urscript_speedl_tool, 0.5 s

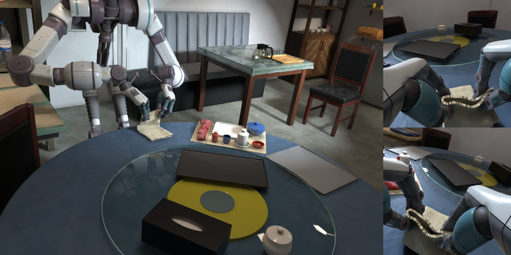R -171 709 1564, 28 95 12, 62 -9 -78, 0, tips 21 41 155, 29 62 155, 6 61 154. L -105 709 1617, -32 87 -37, -62 10 78, 1, tips 22 -49 152, 30 -71 154, 6 -70 153. Base. Camera 794, 4 43 90, 100 -9 0

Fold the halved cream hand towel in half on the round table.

speedl(in_tool([-0.004, 0.047, 0.021, 0.23, -0.01, 0.06]), a=5) # right
rq_move(255) # right
set_thumb([0.000, 0.000, 0.000]) # right
set_index([0.000, 0.000, 0.000]) # right
set_middle([0.000, 0.000, 0.000]) # right
speedl(in_tool([-0.010, -0.042, 0.015, -0.20, 0.00, -0.12]), a=5) # left
rq_move(255) # left
set_thumb([0.000, 0.000, 0.000]) # left
set_index([0.000, 0.000, 0.000]) # left
set_middle([0.000, 0.000, 0.000]) # left
set_base([0.000, 0.000, 0.000])
